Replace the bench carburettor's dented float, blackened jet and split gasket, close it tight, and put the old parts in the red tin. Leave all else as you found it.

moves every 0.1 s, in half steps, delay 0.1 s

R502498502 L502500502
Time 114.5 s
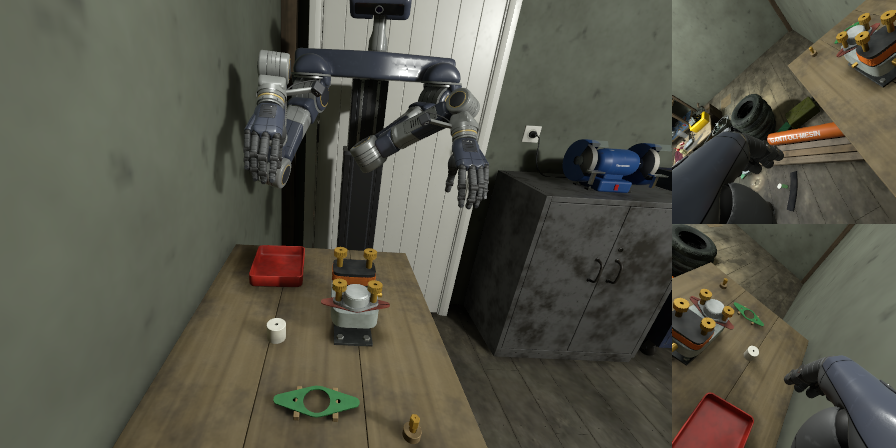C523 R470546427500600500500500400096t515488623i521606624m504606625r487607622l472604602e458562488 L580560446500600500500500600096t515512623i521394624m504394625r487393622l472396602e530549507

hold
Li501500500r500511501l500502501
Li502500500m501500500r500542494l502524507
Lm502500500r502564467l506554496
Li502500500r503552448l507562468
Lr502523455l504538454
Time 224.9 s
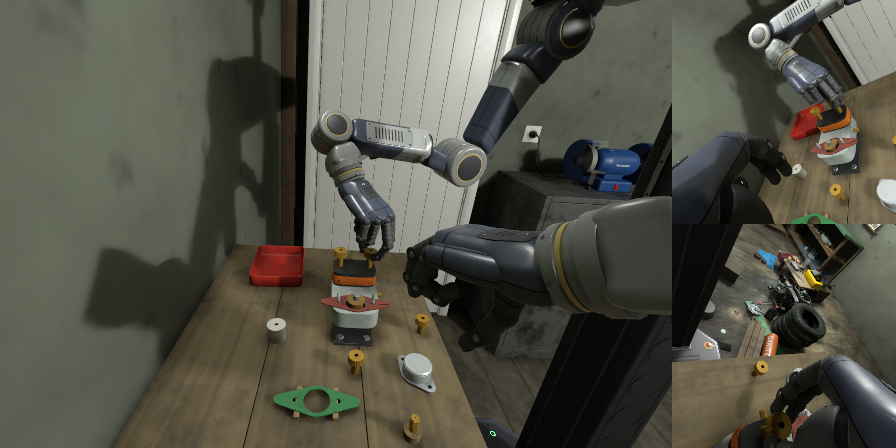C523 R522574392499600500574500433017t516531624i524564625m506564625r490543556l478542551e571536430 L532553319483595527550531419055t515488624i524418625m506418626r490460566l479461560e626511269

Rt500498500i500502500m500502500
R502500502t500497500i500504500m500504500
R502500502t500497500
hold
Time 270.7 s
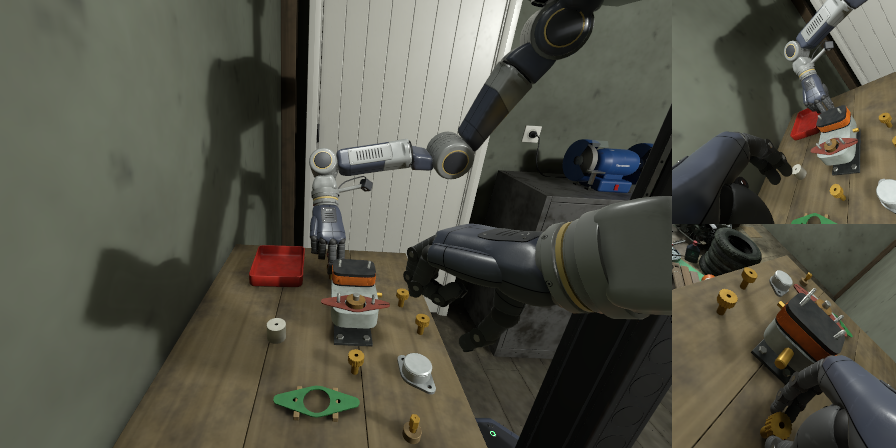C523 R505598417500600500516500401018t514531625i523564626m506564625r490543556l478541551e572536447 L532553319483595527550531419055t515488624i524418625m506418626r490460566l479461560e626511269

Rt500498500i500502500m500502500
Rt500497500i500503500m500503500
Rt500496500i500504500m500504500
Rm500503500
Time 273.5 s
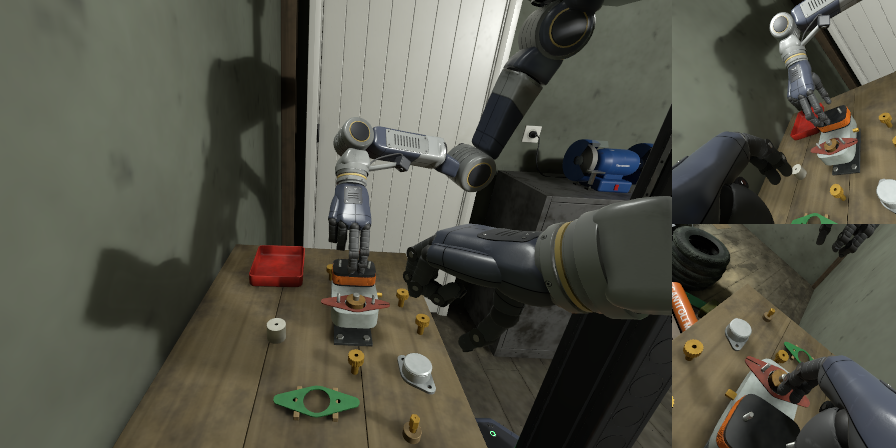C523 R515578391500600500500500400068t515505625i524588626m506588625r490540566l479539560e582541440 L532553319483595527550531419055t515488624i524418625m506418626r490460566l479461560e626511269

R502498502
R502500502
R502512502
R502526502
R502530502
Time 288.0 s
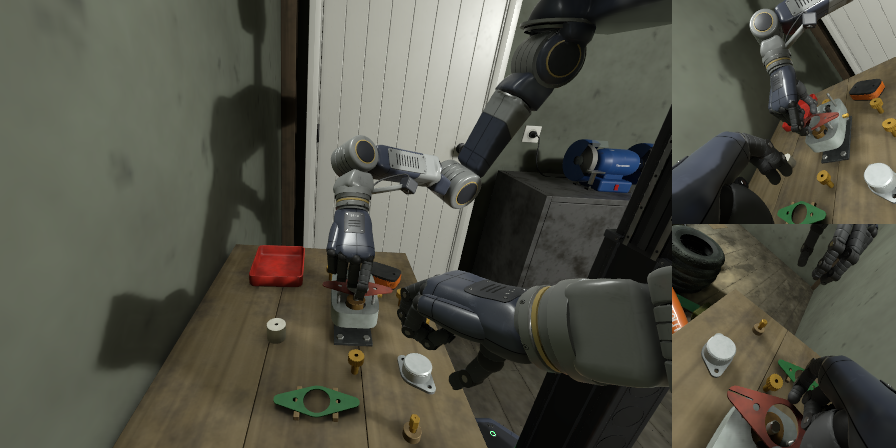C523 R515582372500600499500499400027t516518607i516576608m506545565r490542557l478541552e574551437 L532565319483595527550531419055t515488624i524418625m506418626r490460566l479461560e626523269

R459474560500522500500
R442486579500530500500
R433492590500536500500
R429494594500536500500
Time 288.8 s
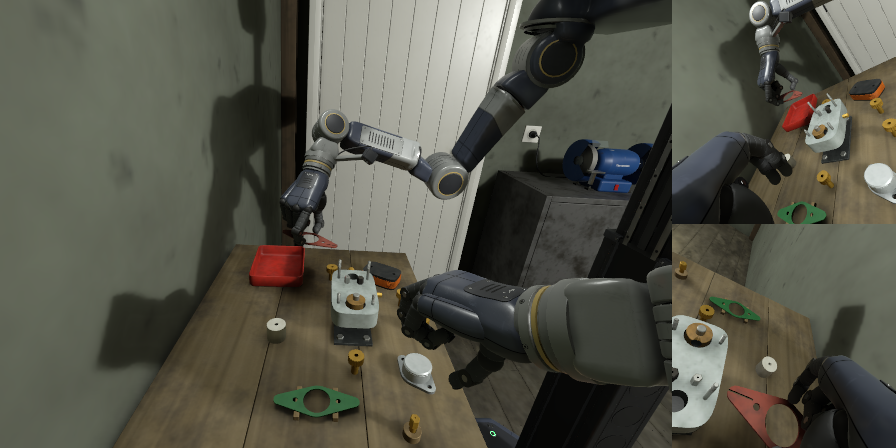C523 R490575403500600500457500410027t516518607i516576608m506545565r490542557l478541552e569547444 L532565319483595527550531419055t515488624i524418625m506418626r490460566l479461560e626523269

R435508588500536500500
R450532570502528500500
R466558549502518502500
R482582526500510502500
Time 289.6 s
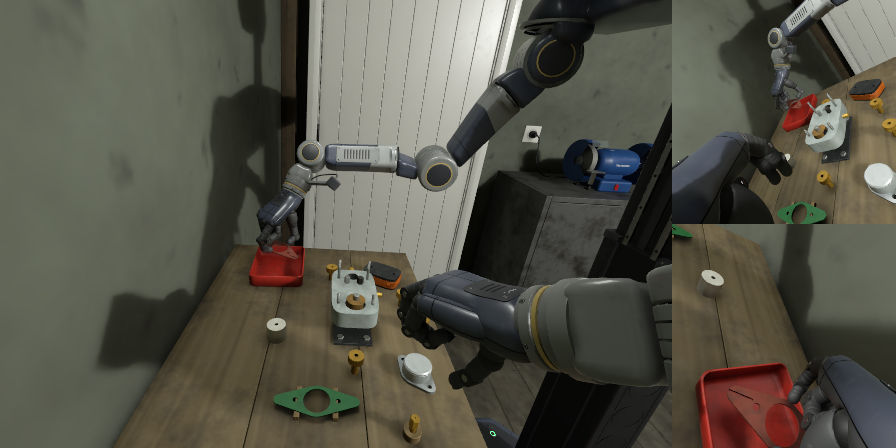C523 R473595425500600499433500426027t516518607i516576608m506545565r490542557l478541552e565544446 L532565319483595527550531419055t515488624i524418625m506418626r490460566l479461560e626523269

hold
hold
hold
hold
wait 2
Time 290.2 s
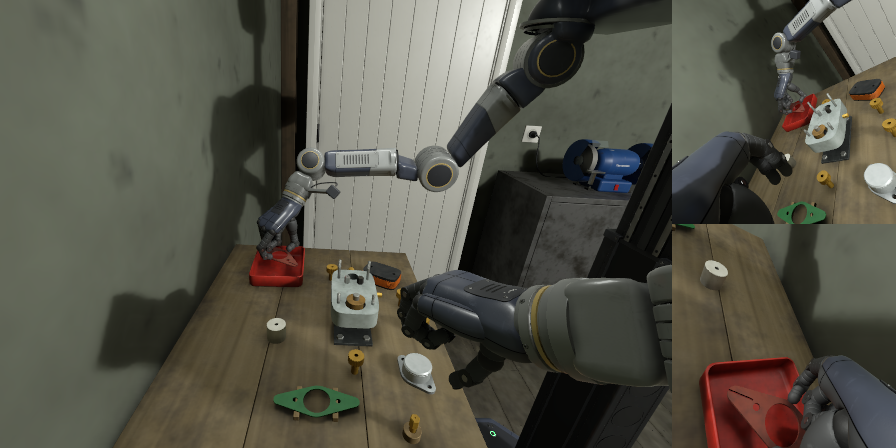C523 R473599425500600500433500426027t516518607i516576608m506545565r490542557l478541552e565544446 L532565319483595527550531419055t515488624i524418625m506418626r490460566l479461560e626523269

R504498500
hold
R502498500
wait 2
R500516504
R498532504
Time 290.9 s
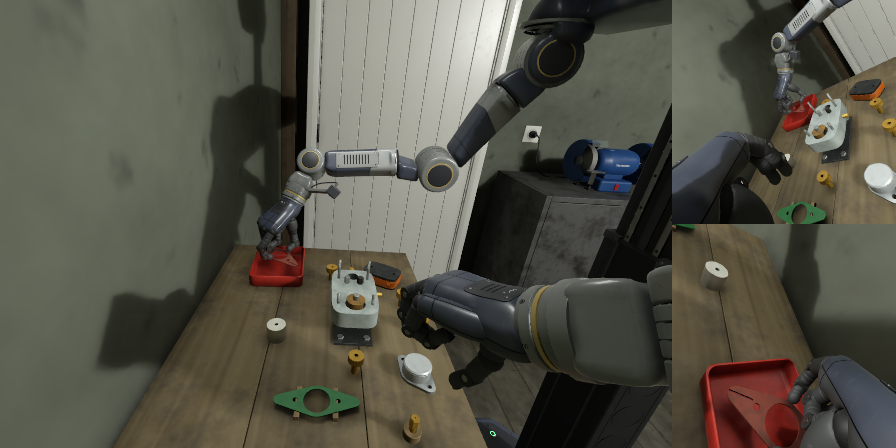C523 R473598424500600500433500426027t516518607i516576608m506545565r490542557l478541552e565544446 L532565319483595527550531419055t515488624i524418625m506418626r490460566l479461560e626523269

R498536502
R500532502t500502500i501495498
R500518502t500501500i500498499
Rt500499500i500501500
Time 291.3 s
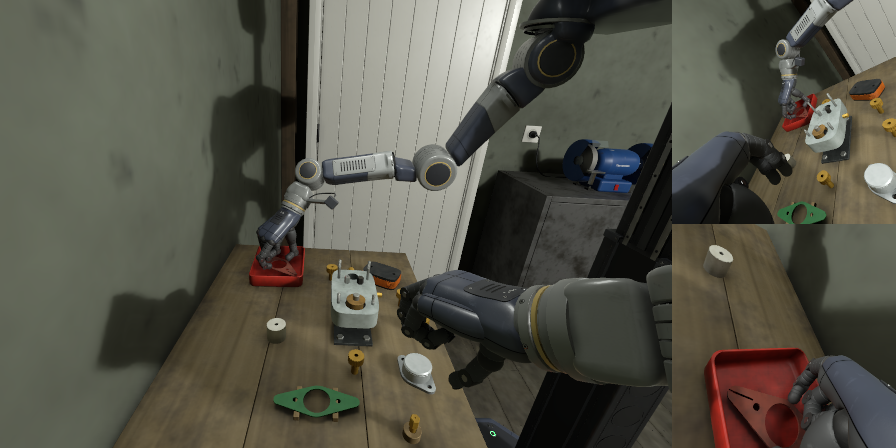C523 R472606425500600499433500426027t516518607i516576608m506545565r490542557l478541552e563543445 L532565319483595527550531419055t515488624i524418625m506418626r490460566l479461560e626523269

Rt500498500i500503500
Rt500497501i500504501
Rm500499504r500499502l500499502
Rt499499500i499501500m500500506r500499504l500499504
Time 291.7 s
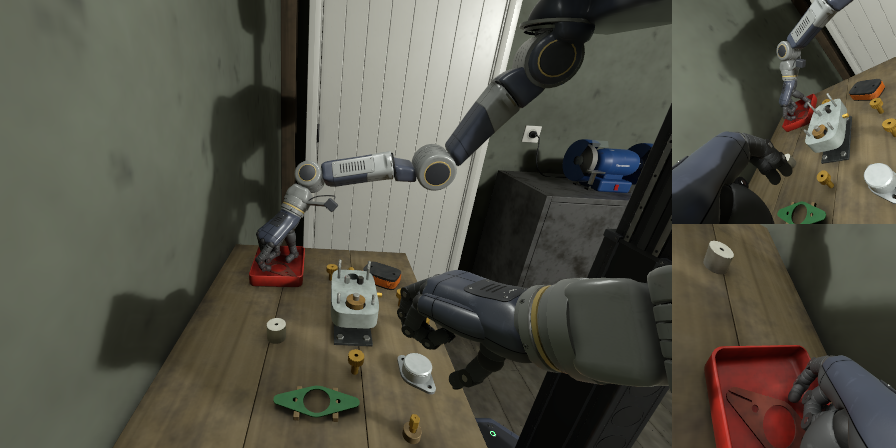C523 R472607425500600500433500426030t516516607i516578608m506545565r490542557l478541552e563543445 L532565319483595527550531419055t515488624i524418625m506418626r490460566l479461560e626523269

Rm500499507l500499503
Rm500500505l501498503
Rm500499504r500500502l501499503
Rm500500502r500500502l501499503
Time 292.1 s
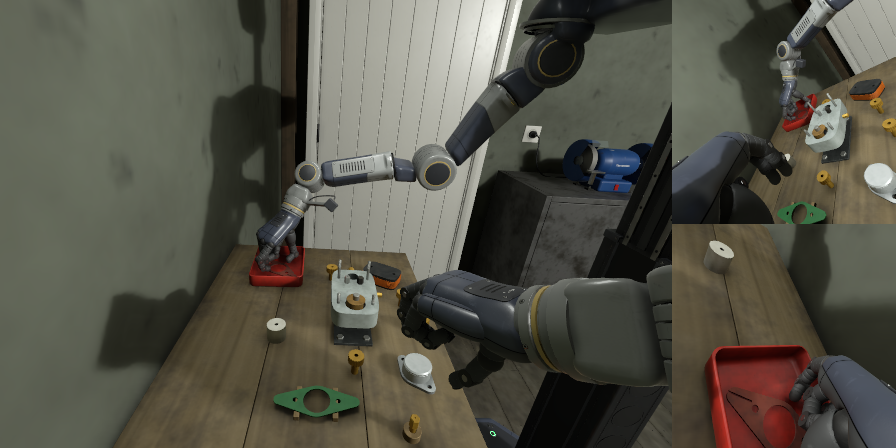C523 R472607425500600500433500426031t515515607i516579608m506544572r490541561l478540556e563543445 L532565319483595527550531419055t515488624i524418625m506418626r490460566l479461560e626523269

Rr500500502
Rr500500502l500500502 Lt500503501i499496501m499505498
Rr500500502 Lt500510501i496488501m499519489
Rr500500502 Lt501518500i494481500m499532471
Lt500520498i493481498m500532458
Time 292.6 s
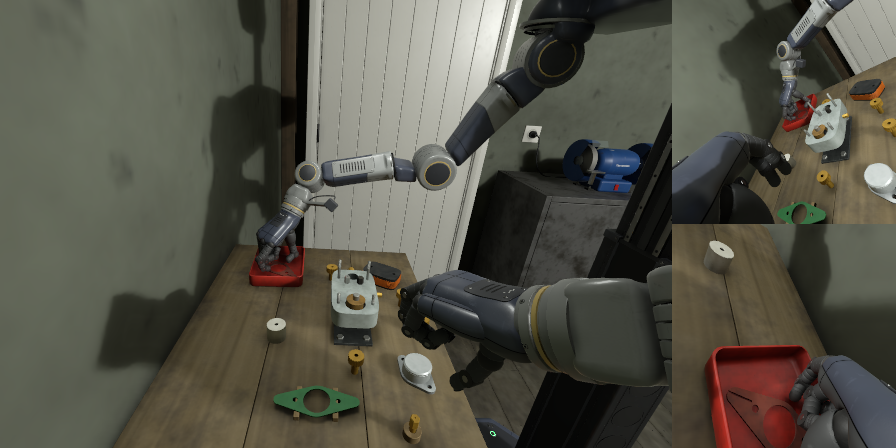C523 R472607425500600500433500426031t515515607i516579608m506544574r490541565l478539559e563543445 L532565319483595527550531419058t515492625i523413626m506425622r490460566l479461560e626523269

Li495488497m501517464
Lt500507498m501506478
hold
Lm500501496
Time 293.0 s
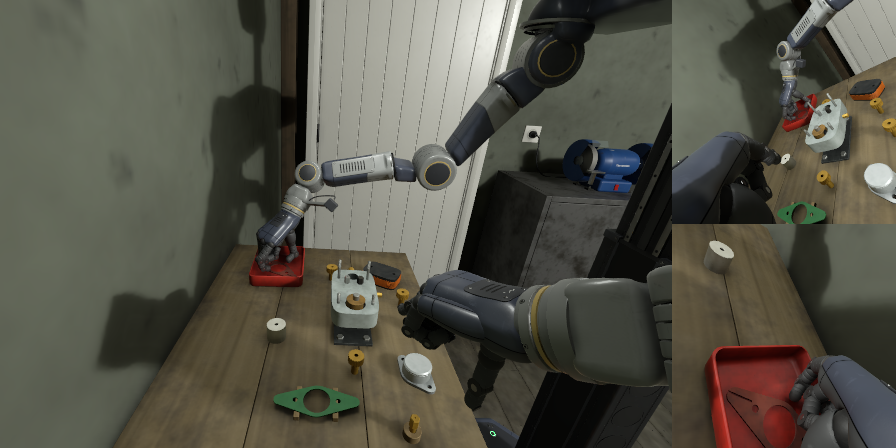C523 R472607425500600500433500426031t515515607i516579608m506544574r490541566l478539560e563543445 L532565319483595527550531419070t515511623i516397625m506455578r490460566l479461560e626523269

hold
hold
R502496502 L502498506t500498501i499501500
R504478502 L496500522496504498500t500485502i499509501e478510504
R504458502 L487504543494510497500t500483502i500512501e458524507
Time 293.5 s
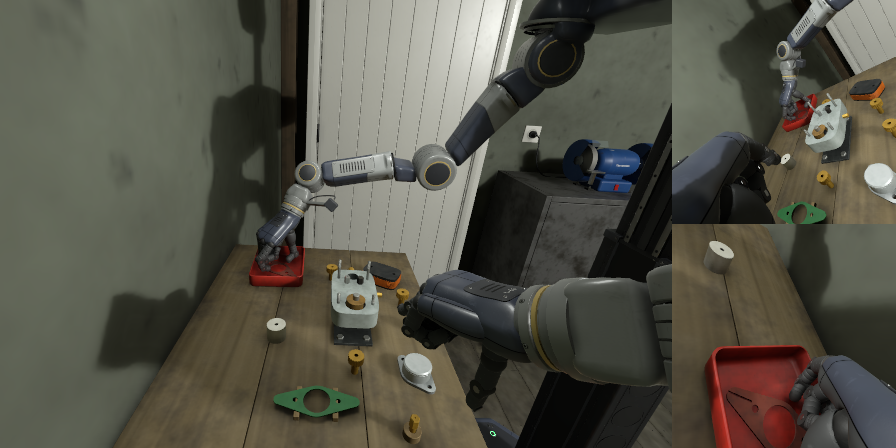C523 R472606425500600500433500426031t515515607i516579608m506544574r490541566l478539560e563543445 L532565319483595527550531419070t515512623i515397625m506456574r490460566l479461560e626523269

R506442503 L480508570490514495500e430524506
R513438507 L473510586487518493500t500490499e409508497
R523452510498498502500 L476508578490516495500t500490500i500506499e413494495
R531470512496496502500 L483506560492512497500t500488499i500509499e432494500
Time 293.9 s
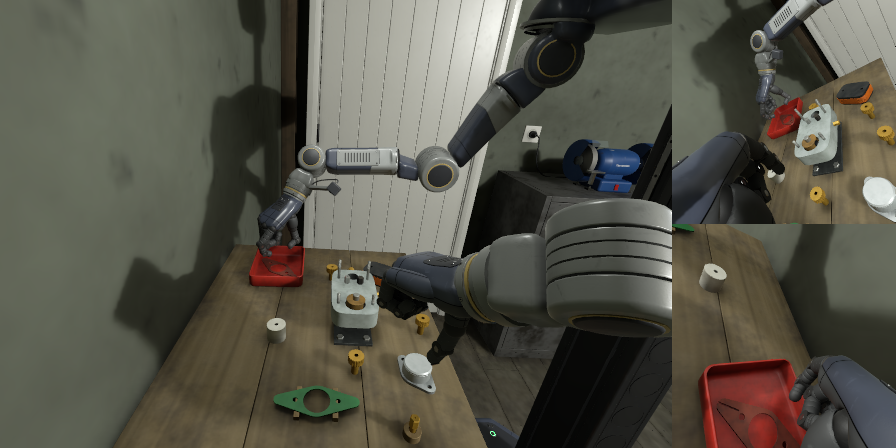C523 R473595425499600500433499426031t515515607i516579608m506544574r490541566l478539560e566544446 L527567333490597521542524412046t515494625i515410626m506456574r490460566l479461560e612527269

R535476511494496502500 L488504549492510499500t500489500i500510500e457546540
R535476511496496504500 L495504533494506498500t500490500i500511500e483574564
R529482512496496502500 L501504512498500498500t500491500i500512500e497546542
R517492507 Lt500492500i500512500
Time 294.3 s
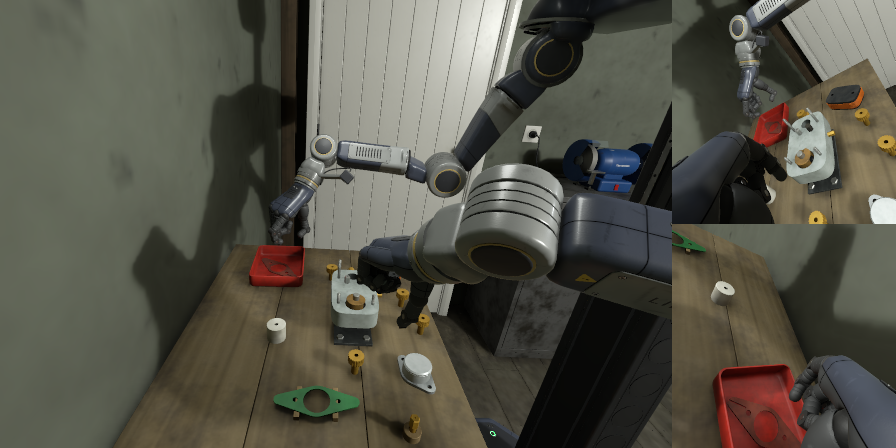C523 R480589428497600497435495424031t515515607i516579608m506544574r490541566l478539560e572548447 L524569343494598516536517408027t515481624i515421626m506456574r490460566l479461560e602534276

Lt500491500i500513500
Lt500499499i500503499
R500498498 Lt501492498i501510498m500500498r500500498l500499498
Lt500499500i500502500m501500500r499500500l500499500
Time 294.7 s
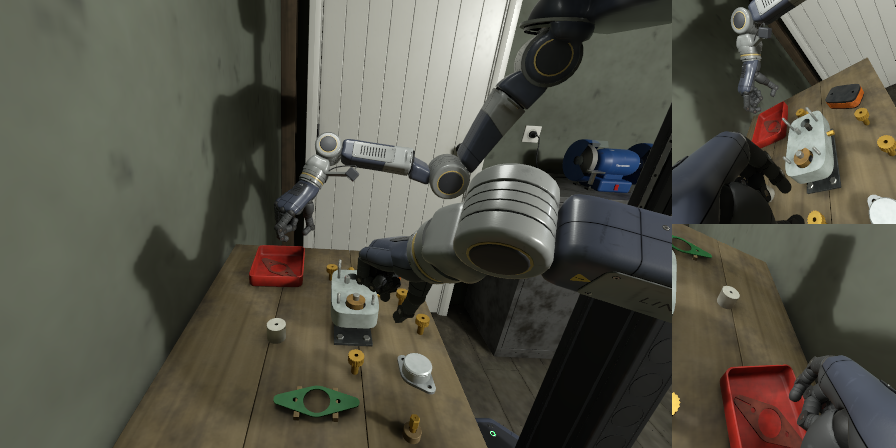C523 R482588428497600496436495424031t515515607i516579608m506544574r490541566l478539560e574549448 L524569343494599516537517409011t515472624i516435626m506457574r490460566l479461560e603536278

Lt500494499i500508499m500500499r500500499l500500499
Lt501489497i502512496m500500497r500499498l500500498
Lt500501500i499500500m500500501r500500501l500501501
L504500502t500497499i500503499m500500501r500500501l501500500
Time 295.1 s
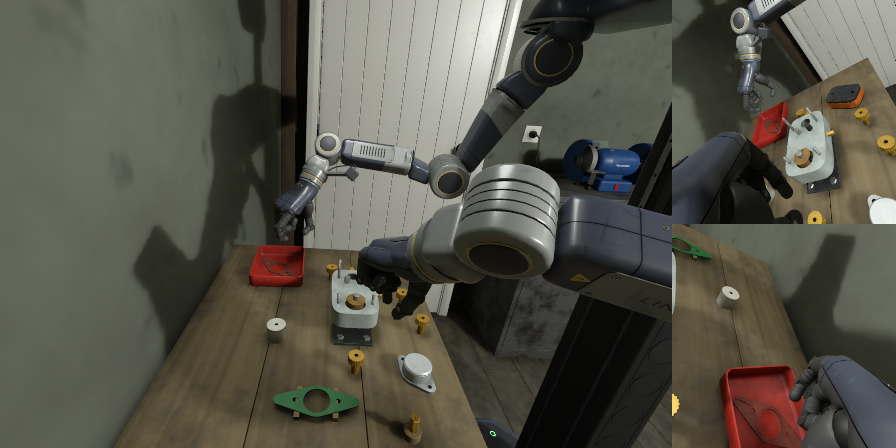C523 R482588428497600496436495424031t515515607i516579608m506544574r490541566l478539560e573549448 L524569343494599516537517409001t515466623i516443624m506457573r490460564l479461558e603536278

L510504501500498496500t499506502i498493502m500500503r500500502l500500502
L518512501501498492500t500495499i500504499m500500499r500500499l500500499
L530518502503496488500t501488497i502510497m500500497r500500497l500500497
L541522505503494484500t500503501i499496501m500500501r500500501l500500501e525516512
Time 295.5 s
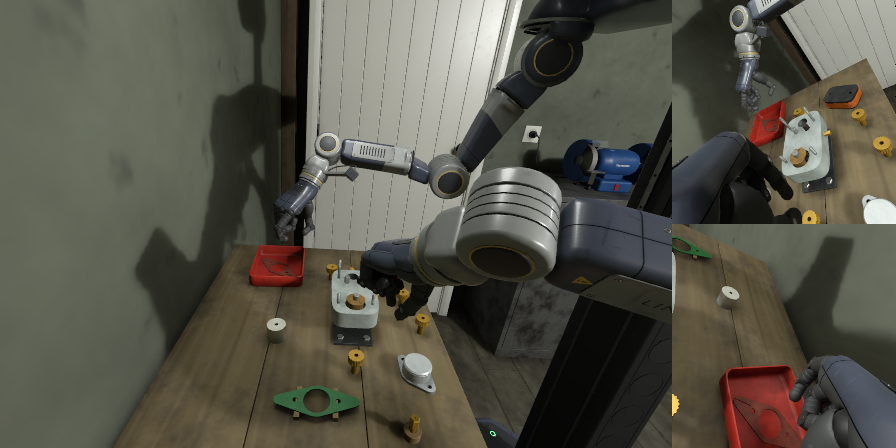C523 R482588428497600496436495424031t515515607i516579608m506544574r490541566l478539560e573549448 L526570343497599516538516409002t515466623i516442624m506457574r490460565l479461559e604536278

L549526508504492480500m500500502r500500502e530520518
L555528514506492477500r500500502l500500502e534520519
L564528519508492473500e538520525
L568526525508490471500e541524531
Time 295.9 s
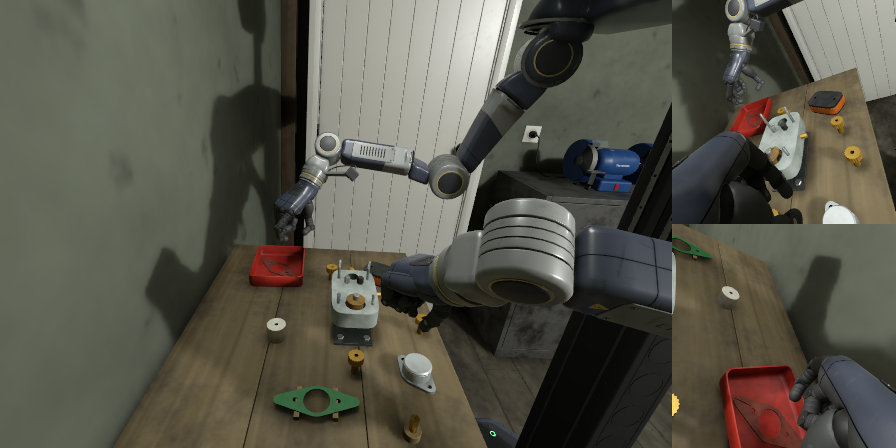C523 R482588428497600496436495424031t515515607i516579608m506544574r490541566l478539560e573549448 L536576345510597520545514412005t515468624i516439625m506457574r490460566l478461560e611540281

L569522533508490471500e541526537
L566516541510492471500e538526545
L560510547512492473500e536526553
L555506554512494475500e533528560
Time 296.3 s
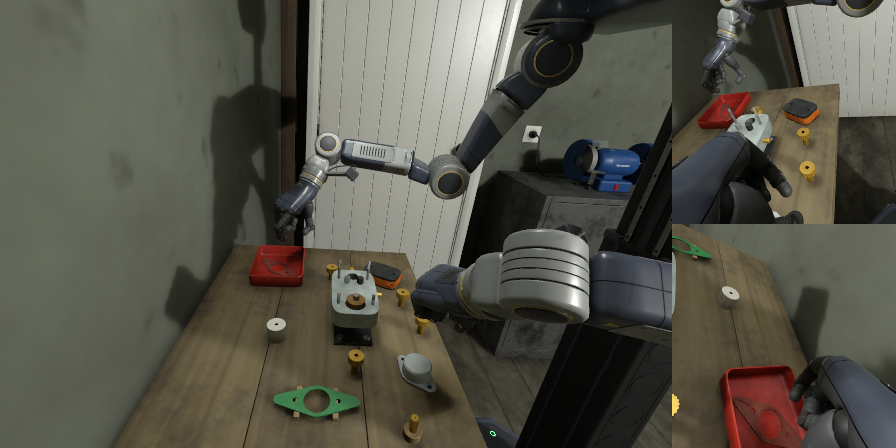C523 R482588428497600496436495424031t515515607i516579608m506544574r490541566l478539560e573549448 L552581352529591528554509416006t515469624i515439625m506457575r490460566l478461560e621545290

L545500557510496481500e525530566
L531496558509498487500e518528571
L517492559509498493500e510526573
L505490560508500497500e500524574
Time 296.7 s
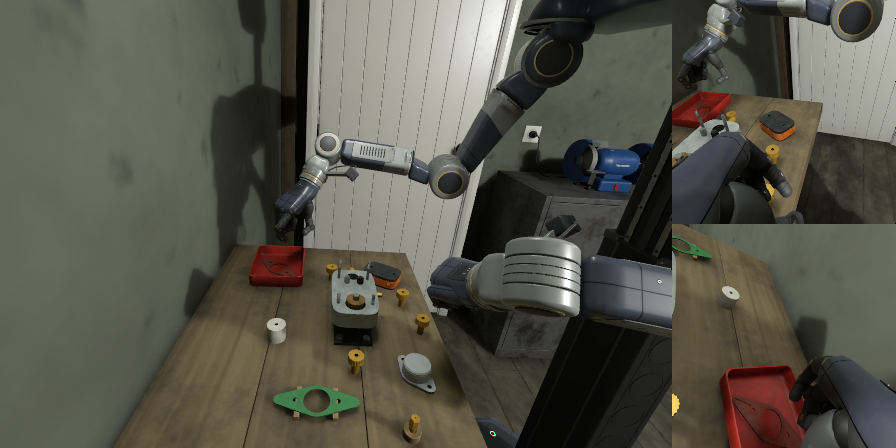C523 R482588428497600496436495424031t515515607i516579608m506544574r490541566l478539560e573549448 L561581365541583537558508419006t515469624i515439625m506457575r490460566l478461560e627551303

L495488557506502502500e490522571
L484484551504504506500e481518568
L474482546503504510500e473514562
L463480539501504514500e466512555
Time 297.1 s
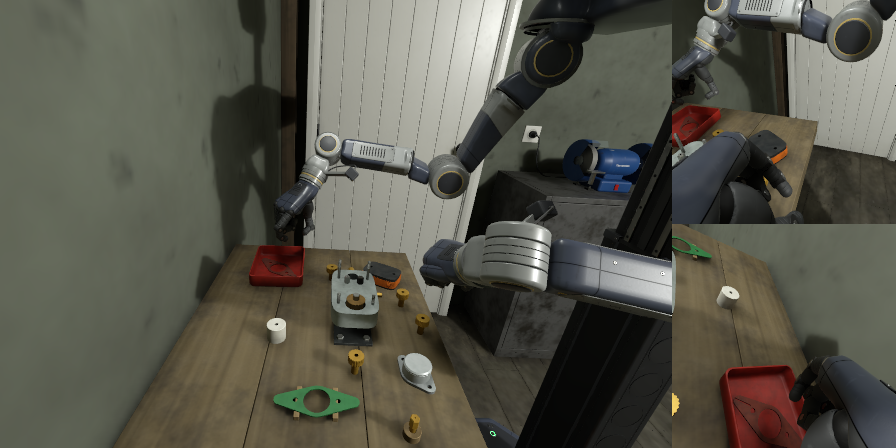C523 R482588428497600496436495424031t515515607i516579608m506544574r490541566l478539560e573549448 L560578377541582541557512419006t515469624i515439625m506457575r490460566l478461560e626556318

L456478530497504516500e460510547
L451474520493502519500
L447474508492502521500
L444474501490502521500e448502522
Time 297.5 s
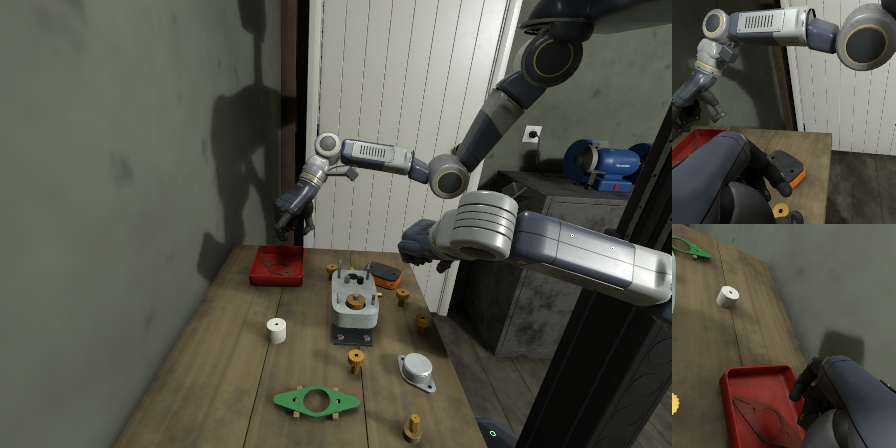C523 R482588428497600495436495424031t515515607i516579608m506544574r490541566l478539560e573549448 L550574384532587538553517417006t515469624i515439625m506457575r490460566l478461560e617558329

L441476491488502519500e445500511
L440478477484500521500e442498503
L443480470482500520500e448498496
L449482468481498518500e451496492
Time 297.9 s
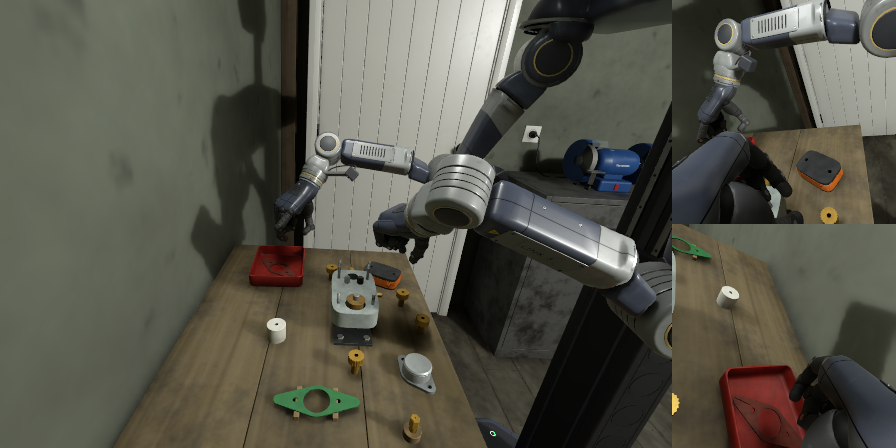C523 R482588428497600495436495424031t515515607i516579608m506544574r490541566l478539560e573549448 L536569382519594529550516415006t515469624i515439625m506457575r490460566l478461560e606558332

L455484464481498516500e457494487
L461486463481498514500e462492483
L465488463483498511500e466492483
L471490464485498511500e470494482
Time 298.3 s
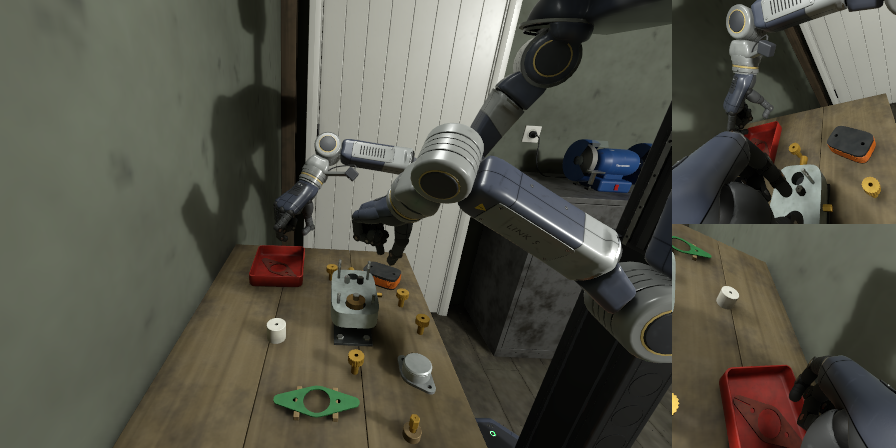C523 R482588428497600495436495424031t515515607i516579608m506544574r490541566l478539560e573549448 L525566374507599515549510413006t515469624i515439625m506457575r490460566l478461560e596557329

L475492466487498509500e477494484
R502498500 L482494471489498507500e481494488
L488496479490500505500e485494489
L493496487494500502500
